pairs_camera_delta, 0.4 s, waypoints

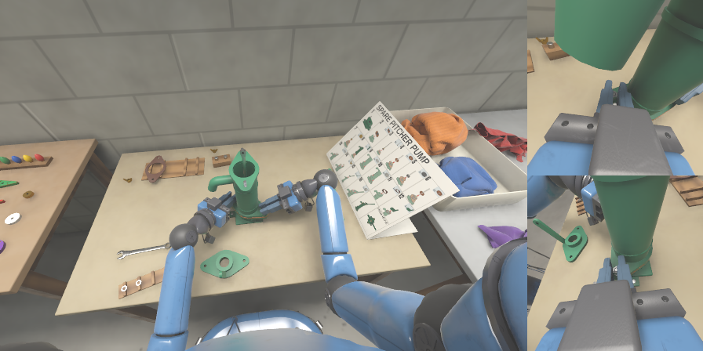R 2 113 734, -87 43 25, -19 -76 62, 13. L -115 78 763, 47 -42 78, 87 38 -32, 13. Base. Camera 716, 0 -63 -78

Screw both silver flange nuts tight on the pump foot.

R: position x=-1 y=+0 z=+1 rotation rx=+0.1 ry=+17.4 rz=+20.7 grip=-3 | L: position x=+1 y=-1 z=+2 rotation rx=+0.0 ry=+16.7 rz=+20.4 grip=-3 | base forward=+0 left=+0 turn_left=+0.0
